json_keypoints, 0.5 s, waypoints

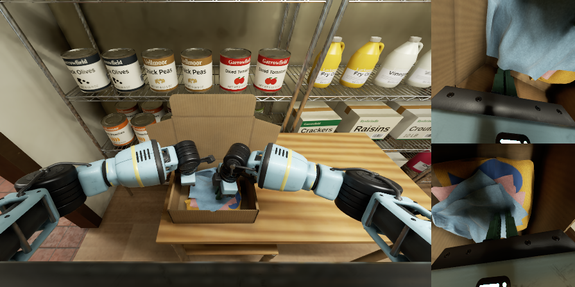R 423 -10 861, -5 26 -96, -99 -13 2, 11. L 489 113 868, 25 13 -96, -96 -13 -26, 2. Base. Head 0 44. Camera 103 0 1440, 72 0 -69, 0 -100 0
{"right": {"points": [429.3, -41.4, 976.8, 438.5, -8.1, 860.8, 407.9, -12.3, 861.3]}, "left": {"points": [459.5, 97.4, 982.9, 478.5, 111.2, 864.7, 499.5, 114.1, 870.5]}, "base": [0.0, 0.0, 0.000], "head": [0.001, 0.768]}

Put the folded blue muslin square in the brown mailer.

{"right": {"points": [429.3, -41.6, 976.7, 438.6, -8.2, 860.8, 407.9, -12.4, 861.2]}, "left": {"points": [458.0, 93.0, 975.8, 471.5, 109.2, 856.5, 503.1, 113.6, 865.3]}, "base": [-0.1, 0.1, 0.000], "head": [0.001, 0.767]}
